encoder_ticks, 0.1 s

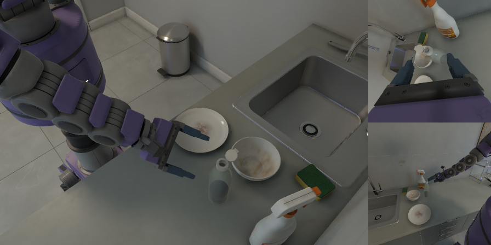R joints -5 18 37 28 91 6 24, 607 42 1003, 64 50 -58, 22 -85 -48, 85. Torso joints 241. Camera 824 -214 1556, -43 45 -78, 76 65 -4
1993,2249,2467,2370,3089,2118,2315,85,241

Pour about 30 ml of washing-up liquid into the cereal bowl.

2028,2264,2453,2384,3241,2144,2042,85,241
